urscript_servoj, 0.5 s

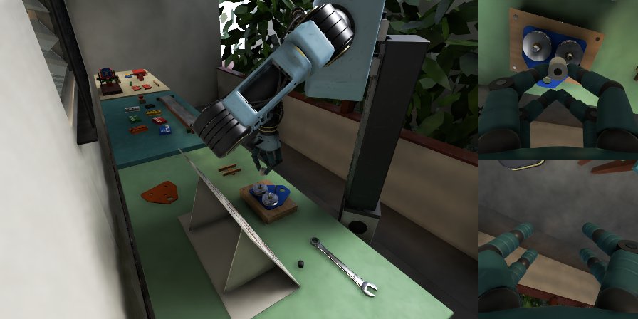R joints 90 118 -83 136 -85 95 -153, 264 -429 383, 0 0 -100, 99 -17 0, 56, tips 19 -36 130, 19 36 131, -19 36 131, -19 -36 131. L joints 45 44 -99 134 -141 86 70, 216 104 151, 0 1 -100, 91 -42 0, 15, tips 19 15 131, 19 -16 131, -19 -8 130, -19 4 130. Torso joints 934. Base. Camera 1 823 620, 35 -79 -50, -92 -39 -2
servoj([1.5778, 2.0653, -1.4526, 2.3673, -1.4897, 1.6574, -2.6701]) # right
rq_move(126) # right
set_thumb([0.019, -0.036, 0.130]) # right
set_index([0.019, 0.036, 0.131]) # right
set_middle([-0.019, 0.036, 0.131]) # right
set_ring([-0.019, -0.036, 0.131]) # right
servoj([0.7896, 0.7637, -1.7206, 2.3337, -2.4582, 1.5033, 1.2216]) # left
rq_move(220) # left
set_thumb([0.019, 0.015, 0.131]) # left
set_index([0.019, -0.016, 0.131]) # left
set_middle([-0.019, -0.008, 0.130]) # left
set_ring([-0.019, 0.004, 0.130]) # left
set_torso([0.934])
set_base([0.000, 0.000, 0.0000])

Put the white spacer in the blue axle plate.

set_thumb([0.019, -0.037, 0.130]) # right
servoj([0.7011, 0.5727, -1.8642, 2.1751, -2.6213, 1.4599, 1.1368]) # left
rq_move(253) # left
set_thumb([0.019, 0.008, 0.128]) # left
set_index([0.019, -0.003, 0.126]) # left
set_middle([-0.019, 0.001, 0.126]) # left
set_ring([-0.019, -0.005, 0.125]) # left
set_base([0.000, 0.000, -0.0001])
